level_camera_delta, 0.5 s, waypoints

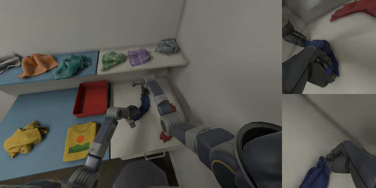R 24 702 551, 3 99 -17, -17 17 97, 0, tips 15 47 123, 23 55 127, 2 48 126, -12 47 121, -27 49 109. L -44 712 337, 1 100 1, -70 2 -72, 23, tips 15 -28 124, 21 -66 125, 4 -66 125, -13 -66 122, -28 -68 109. Base. Head -10 52. Camera 1490, 0 79 61, 100 0 0

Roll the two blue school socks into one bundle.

R500500499t507537476i495473487m504488493r500500500l500501500 L500498502500500500499t500500500i500500500m500499500r500501500l500500500 B500500500
